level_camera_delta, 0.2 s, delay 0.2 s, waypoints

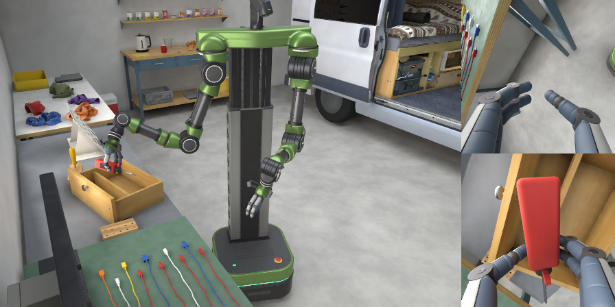R -582 832 1589, -14 99 -5, 32 9 94, 34, tips 0 -21 141, 12 30 148, -12 30 148. L 86 971 1397, -47 78 -41, 33 59 74, 20, tips 0 19 146, 12 -18 147, -12 -18 147. Base. Camera 1045, 0 43 90, 100 1 0

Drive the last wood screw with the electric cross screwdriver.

R508464427499481544485t500538477i500461483m500459482 L501500500500499500501t500500500i500500500m500500500 B499500500
